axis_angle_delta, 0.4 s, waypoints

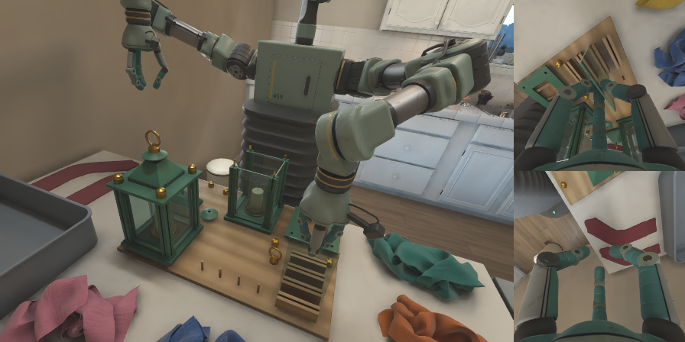R 370 -371 360, 0 0 -100, 55 -83 0, 34, tips 0 -25 146, 22 13 146, -22 13 146. L 583 197 167, -2 0 -100, 100 -1 -2, 0, tips 0 10 146, 5 -4 146, -6 -4 146. Base. Camera 963 185 530, -83 -27 -50, -36 93 9

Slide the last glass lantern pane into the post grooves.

right position: 0.0 0.0 0.0; gripper: 3.5; index: 0.0 0.1 0.0; middle: 0.0 0.0 0.0
left position: 0.0 0.0 0.7; gripper: 2.3; thumb: 0.0 -2.3 -1.4; index: -2.5 1.5 -2.2; middle: 2.7 1.6 -2.2
base: 0.0 0.0 0.0
